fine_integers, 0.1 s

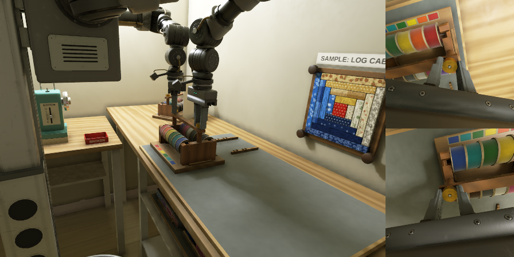R 402 -130 974, 0 1 -100, 2 100 1, 27. L 417 89 975, 0 0 -100, 50 86 0, 27. Base. Camera -30 -771 1206, 51 81 -31, 85 -52 4
40204,-12982,97365,347,31390,86,2677,41717,8902,97461,8203,30304,-26,2656,0,0,0

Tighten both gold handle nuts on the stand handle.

40229,-12976,97350,623,31453,-3,1698,41735,8901,97446,8599,30196,-27,1710,0,0,2
